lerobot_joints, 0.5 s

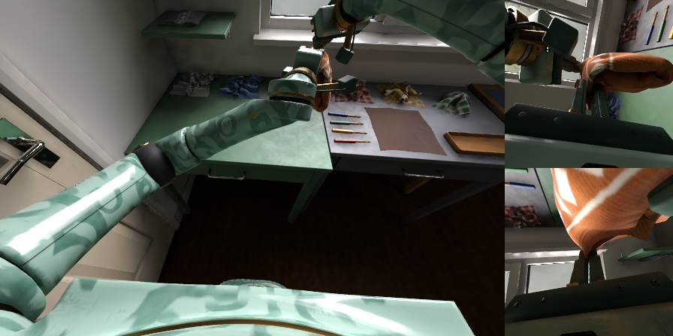R joints 105 29 -85 75 85 -74 -124, 717 -153 1142, 71 13 -69, -25 96 -8, 5. L joints 68 0 -64 95 14 -81 -9, 605 -118 1129, 92 -35 -16, -16 5 -99, 9. Torso joints 320. Base. Head 3 55. Camera 146 3 1345, 57 3 -82, 5 -100 0
{"right_j1.pos": 104.8, "right_j2.pos": 28.8, "right_j3.pos": -85.2, "right_j4.pos": 75.1, "right_j5.pos": 85.5, "right_j6.pos": -73.7, "right_j7.pos": -124.3, "right_grip.pos": 4, "left_j1.pos": 67.6, "left_j2.pos": -0.4, "left_j3.pos": -63.6, "left_j4.pos": 94.8, "left_j5.pos": 14.4, "left_j6.pos": -80.5, "left_j7.pos": -8.8, "left_grip.pos": 9, "t1.pos": 319.6, "forward.pos": 0.0, "left.pos": 0.0, "turn_left.pos": 0.0, "pan.pos": 3.0, "tilt.pos": 54.9}

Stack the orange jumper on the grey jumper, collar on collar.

{"right_j1.pos": 108.7, "right_j2.pos": 29.2, "right_j3.pos": -83.0, "right_j4.pos": 68.6, "right_j5.pos": 89.4, "right_j6.pos": -77.5, "right_j7.pos": -127.1, "right_grip.pos": 0, "left_j1.pos": 76.5, "left_j2.pos": -4.0, "left_j3.pos": -60.8, "left_j4.pos": 86.5, "left_j5.pos": 24.8, "left_j6.pos": -74.6, "left_j7.pos": -16.6, "left_grip.pos": 5, "t1.pos": 320.3, "forward.pos": -0.2, "left.pos": 0.0, "turn_left.pos": 0.0, "pan.pos": 3.0, "tilt.pos": 54.9}
